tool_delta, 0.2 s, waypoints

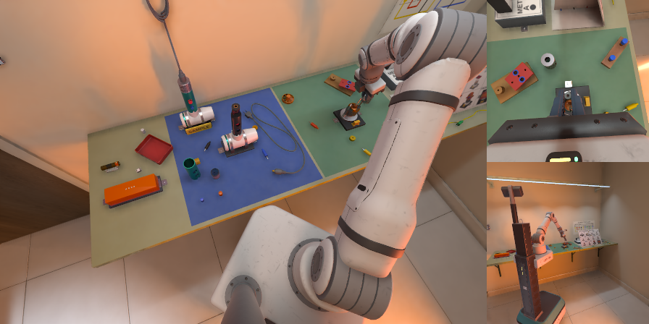R 495 617 615, 42 90 15, 34 0 -94, 12. Base. Head 28 63. Camera 739, 0 89 45, 100 0 0

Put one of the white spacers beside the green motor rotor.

R499500502500500500488 B500500500
